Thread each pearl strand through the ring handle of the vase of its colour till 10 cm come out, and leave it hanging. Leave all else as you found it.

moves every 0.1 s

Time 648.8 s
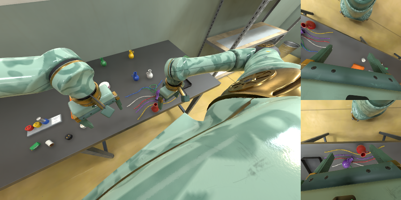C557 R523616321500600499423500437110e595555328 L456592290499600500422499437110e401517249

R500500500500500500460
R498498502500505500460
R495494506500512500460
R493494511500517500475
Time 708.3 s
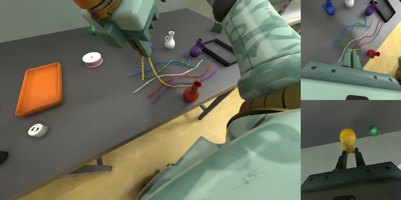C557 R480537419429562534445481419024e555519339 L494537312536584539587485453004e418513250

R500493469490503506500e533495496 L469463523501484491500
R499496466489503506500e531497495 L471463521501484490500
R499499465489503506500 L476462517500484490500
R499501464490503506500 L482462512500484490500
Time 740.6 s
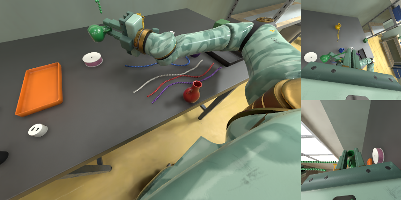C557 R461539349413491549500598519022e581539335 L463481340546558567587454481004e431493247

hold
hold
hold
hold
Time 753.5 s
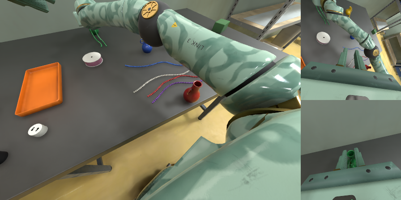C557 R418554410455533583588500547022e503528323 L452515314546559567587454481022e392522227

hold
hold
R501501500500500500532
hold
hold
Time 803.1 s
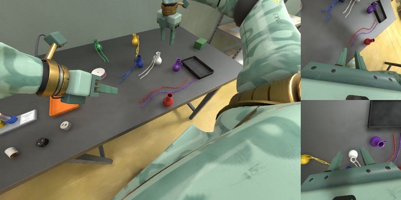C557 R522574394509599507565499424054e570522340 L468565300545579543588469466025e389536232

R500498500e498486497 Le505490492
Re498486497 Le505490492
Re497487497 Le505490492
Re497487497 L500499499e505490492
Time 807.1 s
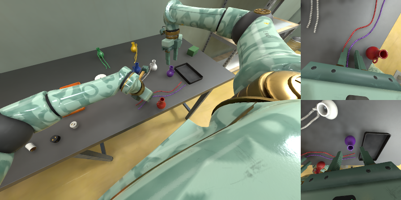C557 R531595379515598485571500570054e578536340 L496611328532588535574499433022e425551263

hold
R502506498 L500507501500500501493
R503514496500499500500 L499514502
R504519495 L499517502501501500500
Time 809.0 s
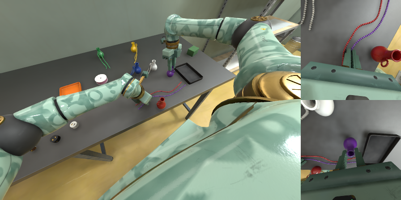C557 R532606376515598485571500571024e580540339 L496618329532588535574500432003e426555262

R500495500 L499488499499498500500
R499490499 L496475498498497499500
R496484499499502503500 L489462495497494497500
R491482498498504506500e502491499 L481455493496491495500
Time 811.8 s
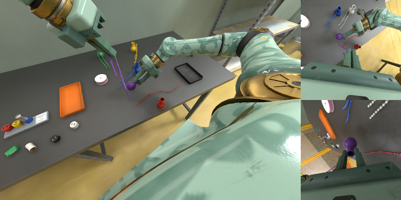C557 R480599338429562466561578514024e587546335 L470544321538587532591470472003e405516250

R489503480494504510500 L501450500
R490502481494504510500 L501456500
R490502483494504509500 L500469500
R489500485494504509500 L500483499
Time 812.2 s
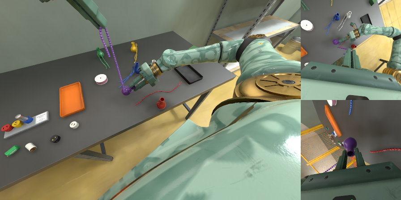C557 R475600330419548466550586504024e587550334 L470526321538587532591470472003e411505249

R490500489494503508500 L500493499
R492499493495503507500
R495499496497502505500
hold
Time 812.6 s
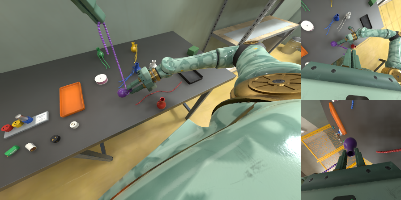C557 R472600327414538466541591495024e587555333 L470524321538587532591470472003e411504249

hold
hold
hold
hold
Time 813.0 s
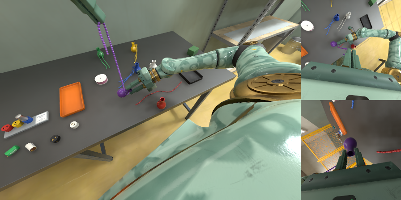C557 R472600327414537466541591495024e587555333 L470525321538587532591470472003e411504249

hold
hold
hold
hold
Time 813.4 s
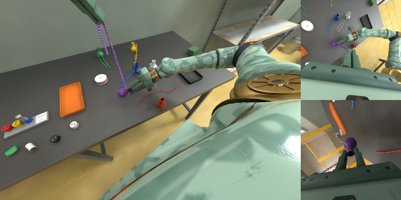C557 R472600327414537466541591495024e587555333 L470525321538587532591470472003e411504249

hold
hold
hold
hold
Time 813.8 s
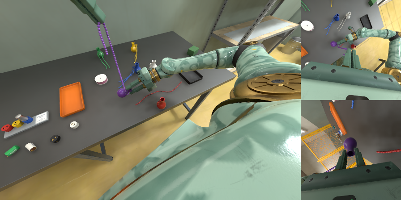C557 R472600327414537466541591495024e587555333 L470525321538587532591470472003e411504249

hold
hold
hold
hold
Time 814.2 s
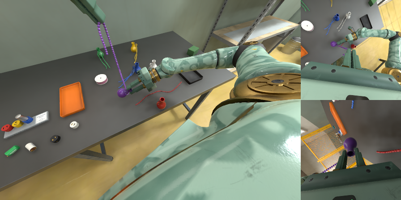C557 R472600327414537466541591495024e587555333 L470525321538587532591470472003e411504249

hold
hold
hold
hold
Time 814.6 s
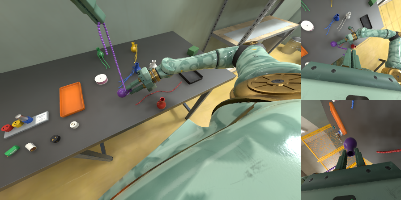C557 R472600327414537466541591495024e587555333 L470525321538587532591470472003e411504249

hold
hold
hold
hold
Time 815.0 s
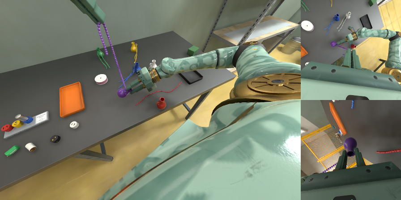C557 R472600327414537466541591495024e587555333 L470525321538587532591470472003e411504249

hold
hold
hold
hold
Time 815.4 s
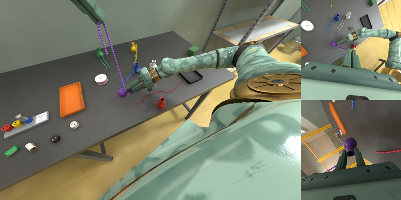C557 R472600327414537466541591495024e587555333 L470525321538587532591470472003e411504249

hold
hold
hold
hold
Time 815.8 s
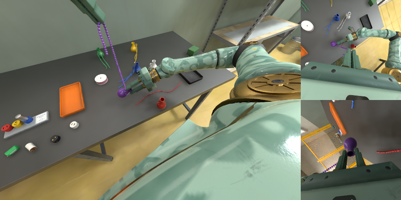C557 R472600327414537466541591495024e587555333 L470525321538587532591470472003e411504249

R500499497e501504498 L501503499
R500499495e502505497 L501508499
L500513499
R500499498 L500515500
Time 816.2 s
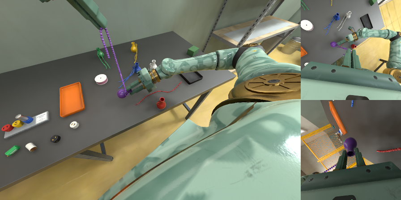C557 R471600326414537466541591495024e587556332 L470528321538587532591470472003e410506249

L500511500
hold
hold
hold
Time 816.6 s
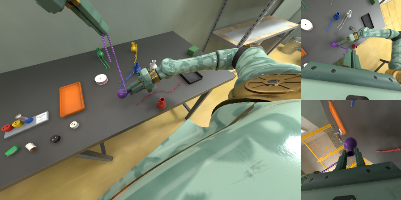C557 R472601326414537466541591495024e587556332 L470531321538587532591470472003e409508249

hold
hold
hold
hold
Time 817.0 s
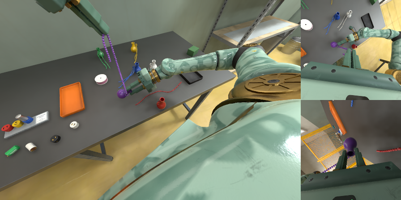C557 R472601326414537466541591495024e587556332 L470531321538587532591470472003e409508249

hold
hold
hold
hold
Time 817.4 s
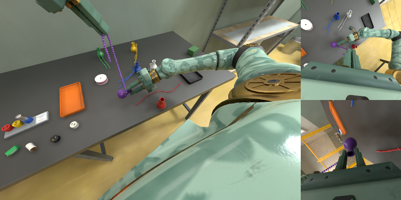C557 R472601326414537466541591495024e587556332 L470531321538587532591470472003e409508249

hold
hold
hold
hold
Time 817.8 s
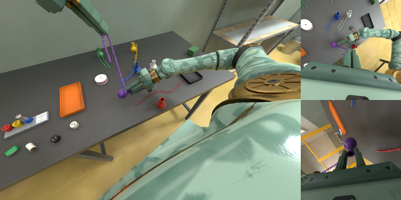C557 R472601326414537466541591495024e587556332 L470531321538587532591470472003e409508249

hold
hold
hold
hold
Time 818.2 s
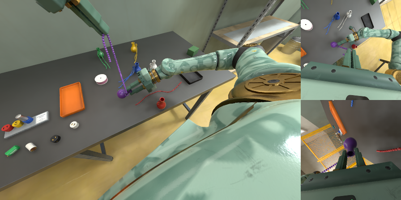C557 R472601326414537466541591495024e587556332 L470531321538587532591470472003e409508249

hold
hold
L500500499
L500502499
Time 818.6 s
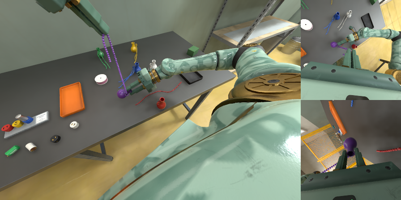C557 R472601326414537466541591495024e587556332 L470531321538587532591470472003e409508249

L500505499
L500506499
L500505499
L500504499
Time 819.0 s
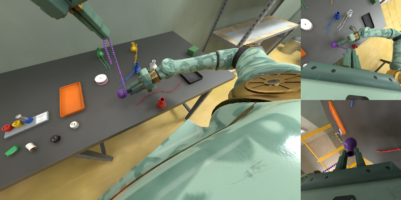C557 R472601326414537466541591495024e587556332 L470533321538587532591471472003e408509249

L501505499
L501507500
L500511500
L500518499
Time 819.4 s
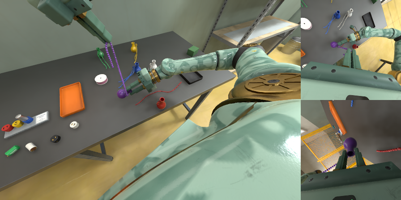C557 R471601326414537466541591495024e587556332 L470537321538587532591471472003e407511249

L500527499
L500537499
L500544499
L500548499
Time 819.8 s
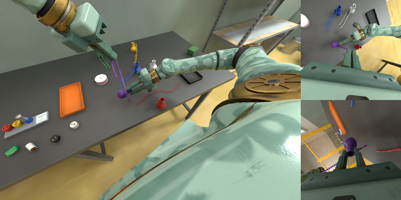C557 R472601326414537466541591495024e587556332 L470552321538587532591471472003e404520250

L499548497
L497547488
L494543479e483529488
L491536470
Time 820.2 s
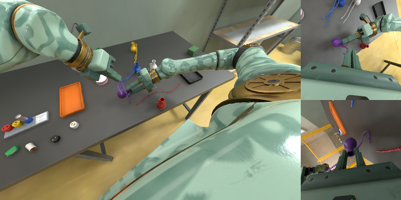C557 R472600326414537466541591495024e587556332 L468571317538587532591471472003e399532247

L489531465
L489529466
L490528471
L493524479
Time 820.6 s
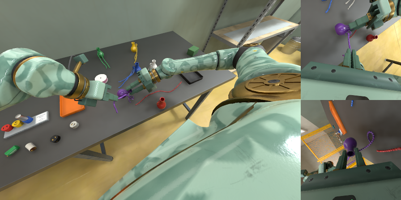C557 R472600326414537466541591495024e588556332 L464584304538587532591470472003e390540237

L496519487
L499511494
hold
hold
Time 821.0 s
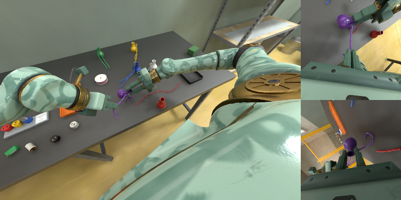C557 R472600326414537466541591495024e588556332 L463590300538587532591470472003e389543234

hold
hold
hold
hold
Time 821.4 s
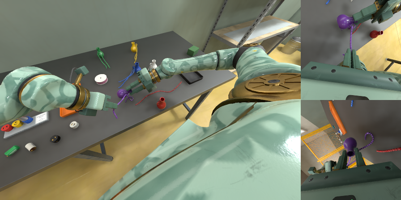C557 R472600326414537466541591495024e588556332 L463590300538587531591470472003e389543234

hold
L500500499
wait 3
L500499500500500500519
hold
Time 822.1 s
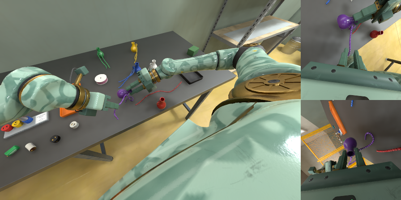C557 R472600326414537466541591495024e588556332 L463590300538587531591470472022e389543234

hold
L501500499
R501499500499500500500 L499496497
R502498502499501498500 L494487492
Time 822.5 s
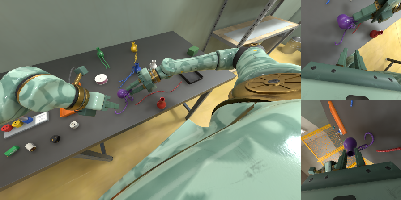C557 R472600326414538466542591494024e588556332 L462588299538587531591470472022e388543234

R504497507498502495500 L487477484
R506494514496502491500 L481471473
R507491521494504487500 L479472466
R506488527493505484500 L479477463
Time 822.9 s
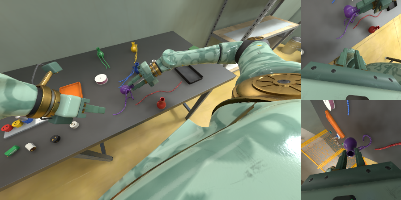C557 R474598333419549467555582486024e587551333 L455577288538587532591470472022e382537223

R506486531493506483500 L483484467
R506486532493507483500 L489491477
R507487529494508484500 L495496488
R509490526494508484500
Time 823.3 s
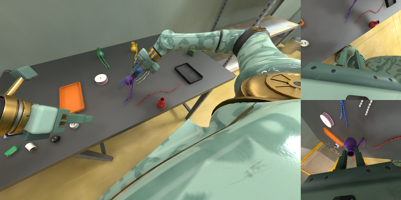C557 R477593345429563469570567475024e584546337 L451574280538587532591470472022e378535213

R512493522495508483500
R516497517495509483500
R520500513496510484500
R524504509496510484500 L500499499
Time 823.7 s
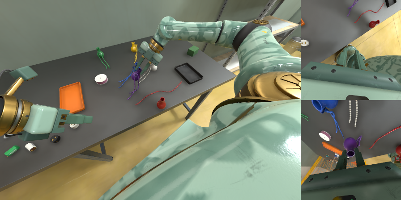C557 R485592353444579474580543459024e582542338 L451574280538587531591470472022e378535212

R527507505496510484500
R529509501497511484500
R531511498498511484500
R534512497498511484500
